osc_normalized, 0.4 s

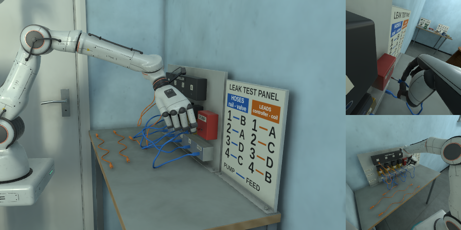R 738 -87 140, 32 7 -95, 23 -97 0, 0, tips 25 53 155, 28 77 157, 10 65 87, -14 62 78, -32 61 71. Base. Camera 545 -1131 436, 12 97 -21, 99 -12 2

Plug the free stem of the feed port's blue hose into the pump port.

[0.000, 0.000, 0.000, 0.000, 0.000, 0.000, 0.99, -0.002, -0.012, 0.009, -0.002, 0.012, 0.009, 0.000, -0.004, 0.010, -0.005, -0.006, 0.006, 0.004, -0.005, 0.009, 0.000, 0.000, 0.000]
